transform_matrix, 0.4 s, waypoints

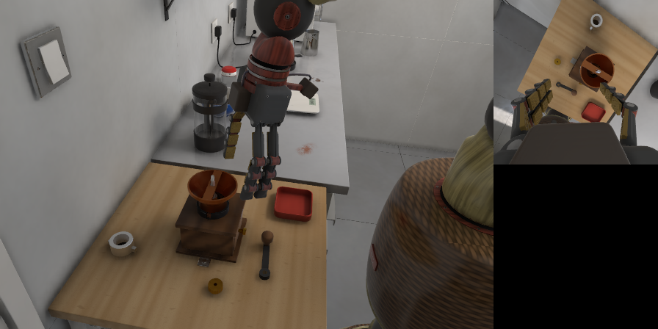R 507 65 219, 17 3 -98, 47 -88 6, 104. Camera 465 588 608, 5 -81 -58, -99 -9 4
matrix: 0.864 0.473 0.174 0.507 0.476 -0.879 0.029 0.065 0.166 0.058 -0.984 0.219; gripper: 0.104

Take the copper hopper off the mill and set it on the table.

matrix: 0.906 0.062 0.419 0.556 0.060 -0.998 0.018 0.026 0.419 0.008 -0.908 0.189; gripper: 0.122
